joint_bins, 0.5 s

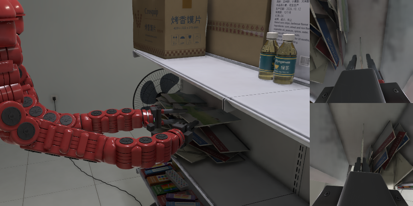R joints 61 5 -29 15 35 -24 -2, 753 -132 1132, 80 59 0, 0 0 -100, 4. L joints 12 4 -28 18 29 -3 6, 753 -32 1133, 99 -16 0, 0 0 100, 30. Torso joints 842. Camera 268 -1079 1564, 31 90 -31, 95 -33 -1

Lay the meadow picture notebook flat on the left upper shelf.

143 134 134 124 138 128 138 0 106 117 122 142 120 120 119 94 128
